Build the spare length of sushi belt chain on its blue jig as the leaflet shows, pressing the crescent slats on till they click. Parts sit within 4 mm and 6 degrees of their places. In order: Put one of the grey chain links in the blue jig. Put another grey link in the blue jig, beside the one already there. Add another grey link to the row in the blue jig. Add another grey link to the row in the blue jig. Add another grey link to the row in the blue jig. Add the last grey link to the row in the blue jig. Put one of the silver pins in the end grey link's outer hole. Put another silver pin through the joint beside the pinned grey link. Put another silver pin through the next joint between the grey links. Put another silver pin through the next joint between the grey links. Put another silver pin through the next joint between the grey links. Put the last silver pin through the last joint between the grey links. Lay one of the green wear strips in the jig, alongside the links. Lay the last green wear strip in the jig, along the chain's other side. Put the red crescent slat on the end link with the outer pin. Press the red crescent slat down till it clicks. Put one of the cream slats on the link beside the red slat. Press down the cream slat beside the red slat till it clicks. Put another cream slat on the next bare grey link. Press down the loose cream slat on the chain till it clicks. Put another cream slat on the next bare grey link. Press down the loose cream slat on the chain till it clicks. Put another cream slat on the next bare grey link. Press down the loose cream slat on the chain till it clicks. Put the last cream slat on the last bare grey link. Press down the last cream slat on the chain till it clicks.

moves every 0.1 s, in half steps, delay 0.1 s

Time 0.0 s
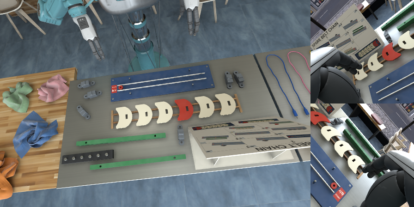C567 R424626372500600500529500404096t515488623i521606624m504606625e359615421 L521612382500600500471500596096t515512623i521394624m504394625e566590451

hold
B504499498
B514497492
B528494485
B541492478
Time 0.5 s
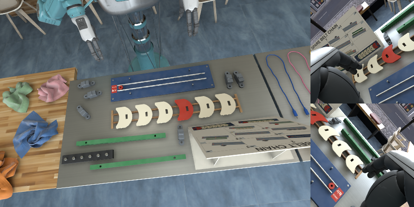C567 R422626367500600499526499404096t515488623i521606624m504606625e358615417 L519612375500600499474501596096t515512623i521394624m504394625e566590443

B550490473
B556488470
B559487469
B557487469
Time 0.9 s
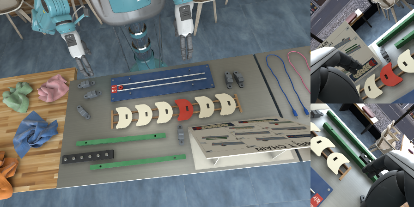C567 R413626345500600500518500402096t515488623i521606624m504606625e354615401 L511612344500600500482500598096t515512623i521394624m504394625e563590408

B552488472
B543491476
B532493482
B519496489
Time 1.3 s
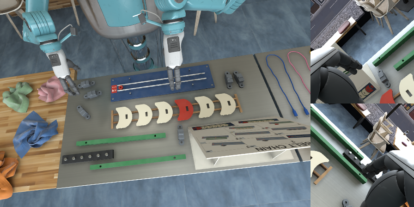C567 R403627327500600500510500401096t515488623i521606624m504606625e349615389 L501613319500600500490500599096t515512623i521394624m504394625e558590380

hold
hold
hold
hold
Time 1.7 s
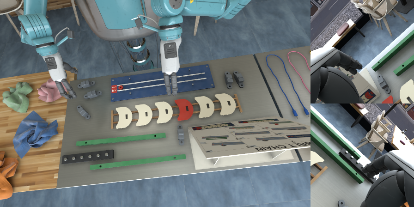C567 R403626327500600500510500400096t515488623i521606624m504606625e349615388 L500612319500600500490500600096t515512623i521394624m504394625e557590378

hold
hold
hold
hold
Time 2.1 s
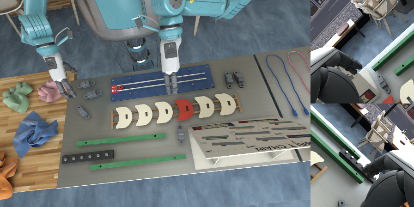C567 R403626327500600500510500400096t515488623i521606624m504606625e349615388 L500612318500600500490500600096t515512623i521394624m504394625e557590378

E509505
E526515
E539523
E535521
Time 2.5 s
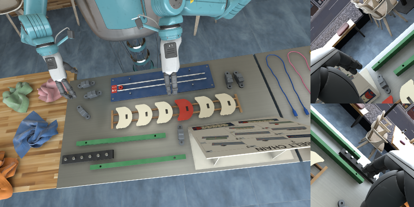C567 R403626327500600500510500400096t515488623i521606624m504606625e349615388 L500612318500600500490500600096t515512623i521394624m504394625e557590377

hold
hold
hold
hold
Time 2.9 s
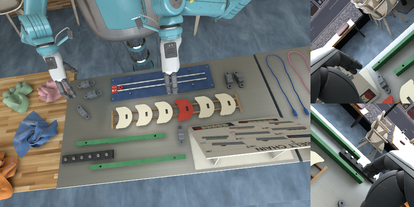C567 R403626327500600500510500400096t515488623i521606624m504606625e349615388 L500612318500600500490500600096t515512623i521394624m504394625e557590377

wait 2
R500504502 L504502500500502500500
R495522508500496500500t500506501i500494501m500494500 L524514506500512500500
R489546515500492500500t500511501i500489501m500488500 L551528513500524500500
R481574526500488500500t500511501i500488501m500488500 L579544518500536500500
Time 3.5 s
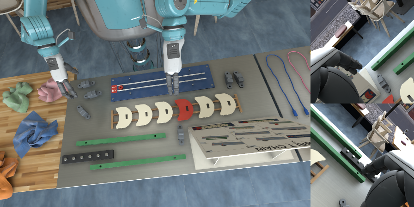C567 R402630328500600500512500401095t515492624i521601625m504603625e348615389 L503614319500600500496500600096t515512623i521394624m504394625e559590379

R477594534500486500500t500512500i500488500m500488500 L596556523500546500500
R473604536500484500500t500509500i500493500m500493500 L606562526500550500500
R473604534500484500500t500511500i500494500 L608562524500550502500
R477600532500486500500t500502500i500499500m500498500 L608560522500550502500
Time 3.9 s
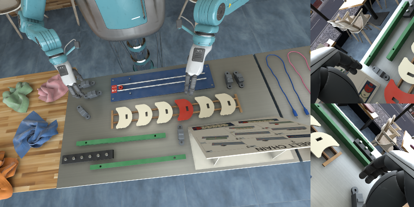C567 R396652335500600500523500403066t515507624i521587626m504589625e338614409 L526628324500600500533500594096t515512623i521394624m504394625e578586405

R481594526498490500500t500503500i500499500 L608560524500552500500
R488580519498492500500t501517498i500489499m500493499 L608562524500552500500
R493560509t500501500i500499500m500498500 L604560522498550500500
R498534504500498500500t500505500i500496500m500496500 L585548518498540500500
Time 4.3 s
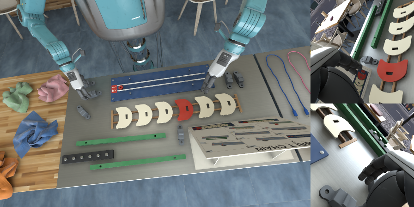C567 R393669339500600500529500404050t516518624i521581625m504584625e337615417 L549641329500600500565500576096t515512623i521394624m504394625e583583415

Rt499492500i500504500m500500501 L561536514500530500500
Rt500495500 L531520509500518500500
hold
hold
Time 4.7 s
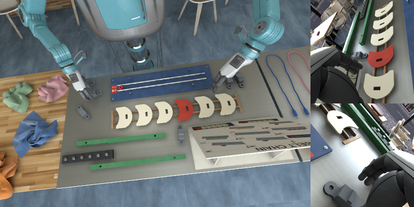C567 R393670340500600500530500404059t515510624i521584625m504584626e338615418 L557645331499600499575501566096t515512623i521394624m504394625e582584415

Rt500499500
L500500500
R500508498t500506500i500494500m500494499
R498524498t500512500i500489500m500488499
R498532498t500512500i500488500m500488500
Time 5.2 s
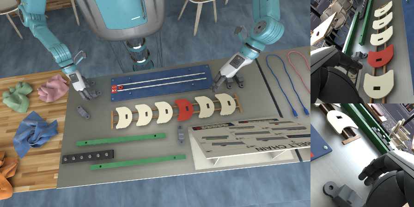C567 R393671339500600500530500404057t515511624i521583625m504583626e338615418 L557645331500600499575501566096t515512623i521394624m504394625e582584415

R500532500t500511500i500488500m500488500
R500522500t500509500i500490500m500490500
Rt500504500i500495500m500495500
R500502500t500503500i500496500m500497500
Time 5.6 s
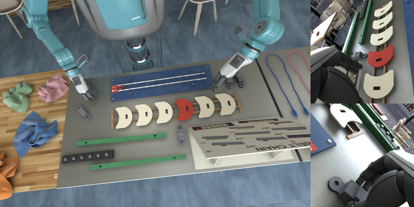C567 R393677339500600500530500404026t515526625i521567625m504567625e340617418 L557645331500600500575501566096t515512623i521394624m504394625e582584415

Rt500506498i500496499m500498499
Rt502520494i499487496m500493497
Rt503531488i499480492m500489495
R502486500502502500500t503527490i499482493m500490496
R504460500i500482494
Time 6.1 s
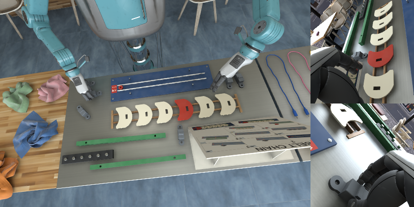C567 R393677339500600500529500404022t515528624i521565625m504565625e340617418 L557645331500600500575501566096t515512623i521394624m504394625e582584415

R522440502502502500500t502525491i500483494m501491497
R551434509504504500500t502523492i500484495
R585448514506510501500t501520494i499486496m500492498
R611474517508512503500t501517495i499488496m500493498
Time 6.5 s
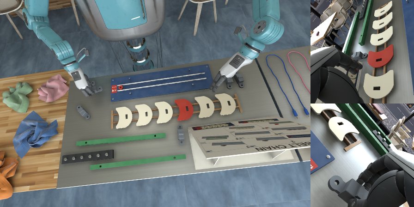C567 R400665341500600502527502404022t515528624i522565625m504565625e341618416 L557645331500600500575501566096t515512623i521394624m504394625e582584415

R625492520510514503500t501515496i499489497m500494498
R629498520510514501500t501512497i499491497m500495498
R625504520510514501500t501511497i499492498e622544467
R621514520510514503500i500493498e615530473
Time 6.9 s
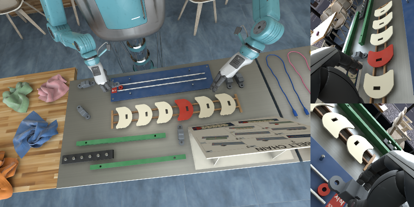C567 R429664346499599510515510402023t515527624i521565625m504565625e370633408 L557645331500600500575500566096t515512623i521394624m504394625e582584415

R597526515508510503500t501512497i500492498
R561542510504506500500t501514496i500491497
R528542505t501516496i499490497m501495498e514502497
R510524503e497498494
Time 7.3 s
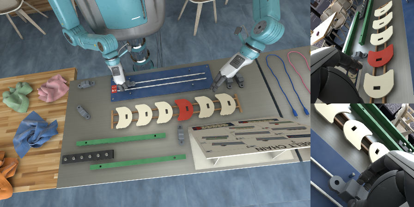C567 R444671348498599514509514401023t515527624i521564625m504565625e383636406 L557645331500600500575501566096t515512623i521394624m504394625e582584415

R500506500500500500500t501517495i499490497m500494498
hold
hold
R496502502500500498500
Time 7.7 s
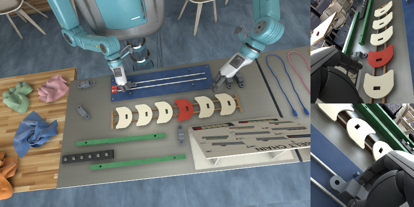C567 R444672348498599514509514401022t515527624i520565625m504565625e382636405 L557645331500600500575501566096t515512623i521394624m504394625e582584415

R492506501
R494508499
R496508498
R498506496
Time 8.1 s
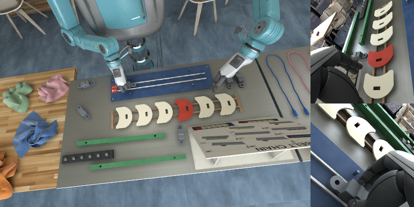C567 R443673348499599514510514401022t515527624i520565625m504565625e381636406 L557645331500600500575501566096t515512623i521394624m504394625e582584415

R498504496
R498504498494500499500
R498506504488500499500
R497508508482500498500
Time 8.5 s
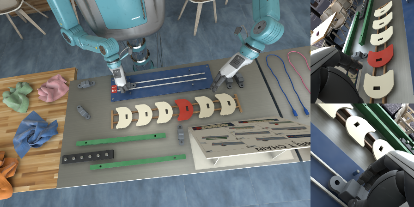C567 R443674348499600510510510401022t515527624i520565625m504565625e380636407 L557645331500600500575501566096t515512623i521394624m504394625e582584415

R497508510480500498500
R499504506486500499500
hold
R500502500
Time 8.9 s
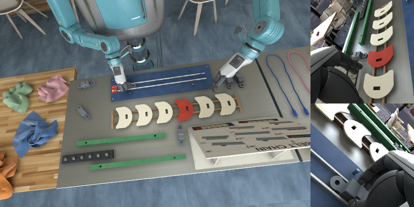C567 R442675349500600500510500400022t515527624i520565625m504565625e377636411 L557645331500600500575501566096t515512623i521394624m504394625e582584415

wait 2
Rt500508498i500495499m500497499
Rt500499500i500499500m500499500
Ri500501500m500501500
Rt500499500i500502500m500502500
Rt500499500i500502500m500503500
Rt500498500i500503500m500503500
Rt500492500i500509500m500509500
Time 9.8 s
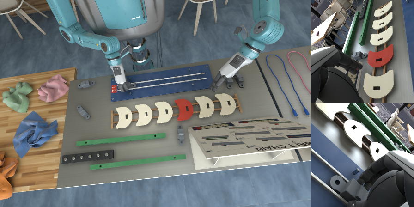C567 R442675349500600500510500400028t515525624i520567625m504568625e377636411 L557645331500600500575501566096t515512623i521394624m504394625e582584415

Rt500487500i500514500m500513500
Rt500488500i500513500m500513500
hold
hold
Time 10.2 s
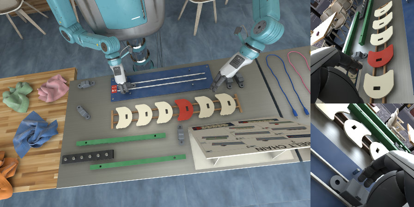C567 R442675349500600500510500400054t515512624i521581625m504581625e377636411 L557645331500600500575501566096t515512623i521394624m504394625e582584415

Ri501501500
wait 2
R500488500
R500470500
R486454501
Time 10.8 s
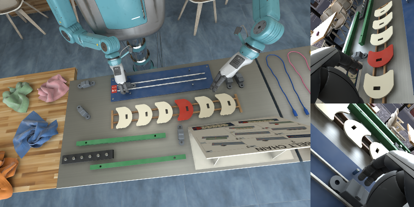C567 R442674349500600500510500400058t515510624i521583625m504583625e377636411 L557645331500600500575501566096t515512623i521394624m504394625e582584415

R463448505500498500500
R431458509500494500500
R400478513500492500500e398468518
R382494517500492500500e375450526
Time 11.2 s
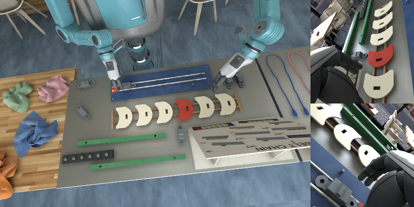C567 R432664350501600500512500401058t515510624i521583625m504583625e364632413 L557645331500600500575501566096t515512623i521394624m504394625e582584415

R376498516500492500500e368432532
R376500516500492502500e372412534
R376500516500492502500
R378504517500492500500
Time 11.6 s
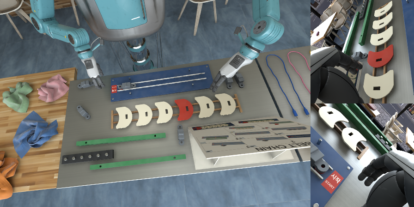C567 R406664353500600500518500402058t515510624i521583625m504583625e337614420 L557645331500600499575501566096t515512623i521394624m504394625e582584415

R380508515500492500500
R400518513502494500500
R435532508502496500500
R465534505500498500500
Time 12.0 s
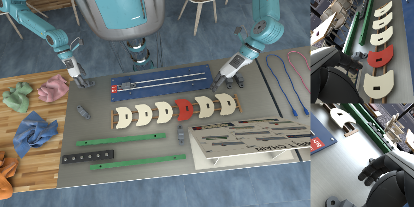C567 R384667356500600500523500403058t515510624i521583625m504583625e323593422 L557645331500600499575501566096t515512623i521394624m504394625e582584415

R486518501
hold
R500500500
hold
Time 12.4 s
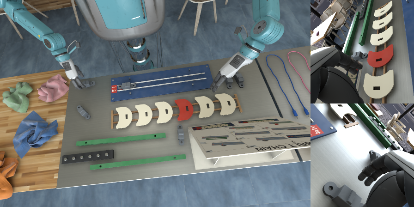C567 R381670357500600500524500403058t515510624i521583625m504583625e323592423 L557645331500600500575501566096t515512623i521394624m504394625e582584415

R500502500t500504500i500497500m500497500
R500516500500498502500t500509500i500492500m500492500
R500530500t500512500i500488500m500488500
R500534500t500511500i500488500m500488500
R500528500t500510500i500489500m500489500
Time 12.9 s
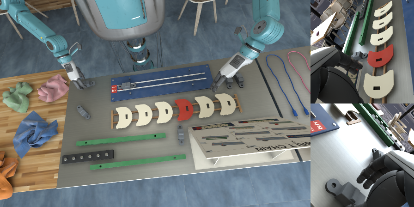C567 R381675357500600500525500403035t515522624i521571626m504572625e325596424 L557645331500600500575501566096t515512623i521394624m504394625e582584415

R500516500t500508500i500495500m500495500
Rt500503500i500496500m500496500
Rt501503499i499495499m501498499
Rt502516495i499487496m501494498
Rt503527490i499482493m501491496
R500498500t502525491i499483494
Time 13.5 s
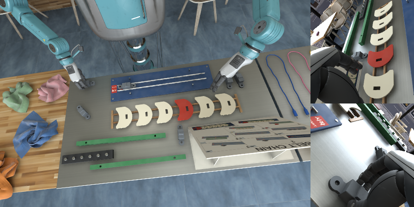C567 R381677357500600500525500403023t515527624i521565625m504565625e325598425 L557645331500600500575501566096t515512623i521394624m504394625e582584415

R502478500m500491497
R508454499t502524492
R528440497502502500500t502522493i500484495m500492498
R553438495502504500500t502520494i500486496m500493498
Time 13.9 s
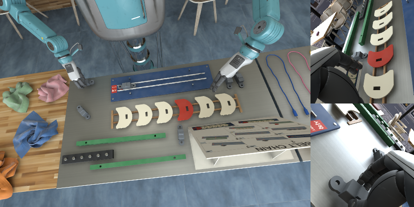C567 R382671357499600500525500403022t515528624i520564625m504565625e324595423 L557645331500600500575501566096t515512623i521394624m504394625e582584415

R581456492504506500500t502517495i500488496m500494498
R603480490506506501500t501514496i499490497m500495498
R618494489506506501500t501512497i499491497e598622465
R622498489506506501500t501511498i500492498m500496499
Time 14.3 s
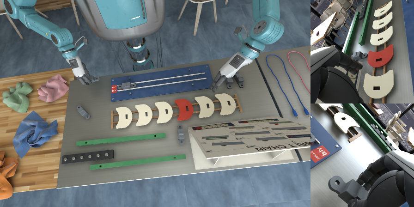C567 R400664355499600503521504402022t515527624i521564625m504565625e338615418 L557645331500600500575500566096t515512623i521394624m504394625e582584415

R622498489506506501500t501512497
R619500491506506501500t501514497
R619500491506506501500t501512497
R618500489506506501500
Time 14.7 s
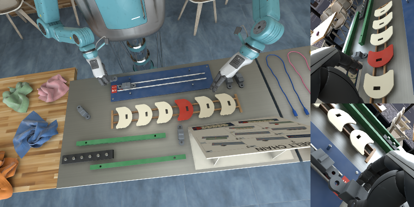C567 R425664353499600508516508402023t515527624i522565625m504565626e364632409 L557645331500600500575500566096t515512623i521394624m504394625e582584415

R618500489504506500500t501511497i499493498
R617502491504506500500t501510497e616514461
R611510491504504500500
R599522491504504500500t501511497
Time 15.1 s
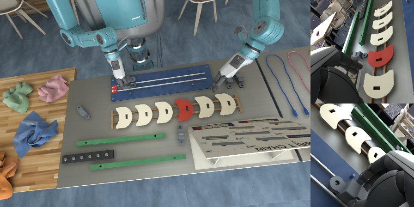C567 R447664351498599511512511401023t515527624i521565625m504565626e383635403 L557645331500600500575500566096t515512623i521394624m504394625e582584415

R569536494504504500500t501514497i500491497m500495498
R536542497t502516496i500489497
R512530499
R502512500i499490497
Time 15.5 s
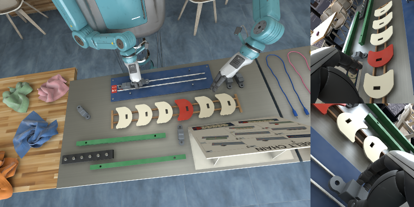C567 R463670350497599514509514401023t515527624i521564625m504565625e397635401 L557645331500600500575501566096t515512623i521394624m504394625e582584415

Rt501515496
hold
Rt501514496i500491497
R496502500
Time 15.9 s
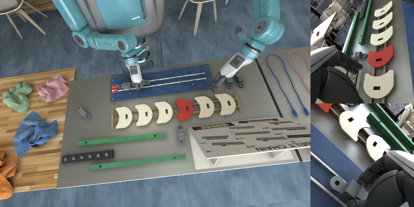C567 R463672350498599514510514401023t515527624i521564625m504565625e397635401 L557645331500600500575501566096t515512623i521394624m504394625e582584415

R494504499
R494506499
R494508499
R496508498t502516496i499490497
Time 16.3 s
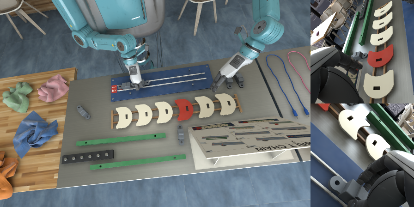C567 R462673350498599514510514401023t515527624i521564625m504565625e396635401 L557645331500600500575501566096t515512623i521394624m504394625e582584415

R498504496
R498504496496500498500
R498506500490500497500
R497506506484500498500
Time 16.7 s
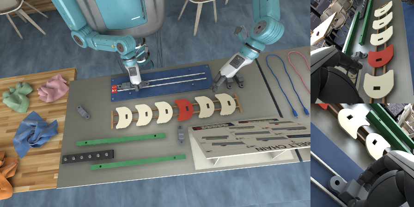C567 R461674349499599511510511401023t515527624i521564625m504565625e395636402 L557645331500600500575501566096t515512623i521394624m504394625e582584415

R499506508480500498500t501515496i500491497
R499506508482500498500
hold
hold
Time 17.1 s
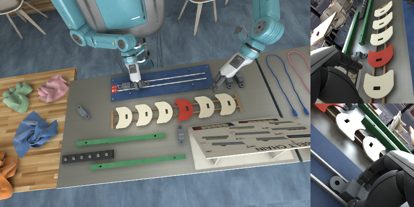C567 R461675350500600499510499400023t515527624i521564625m504565625e392636406 L557645331500600500575501566096t515512623i521394624m504394625e582584415

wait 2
Rt501512497i500492498m500496498
Rt500504499i500497499m500499499
Rt500499500i500501500m500501500
Rt500499500i500501500m500501500
Rt500498500i500502500m500502500
Rt500498500i500502500m500502500
Rt500494500i500506500m500507500
Rt500489500i500511500m500512500
